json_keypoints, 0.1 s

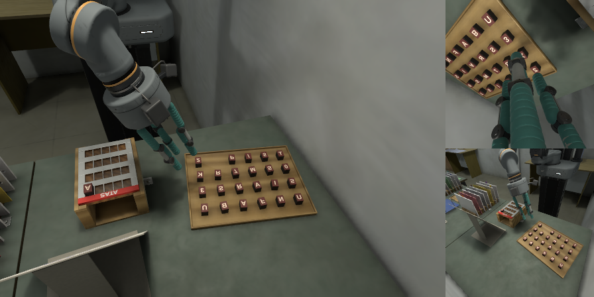R 592 101 124, 6 39 -92, -13 -91 -39, 38. Camera 1000 28 562, -65 27 -71, 34 94 5
{"arm": {"points": [584.6, 54.4, 234.7, 595.7, 127.0, 135.5, 588.0, 74.6, 113.0]}}

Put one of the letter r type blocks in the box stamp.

{"arm": {"points": [580.5, 102.7, 218.7, 594.2, 174.8, 119.5, 584.6, 122.8, 97.0]}}
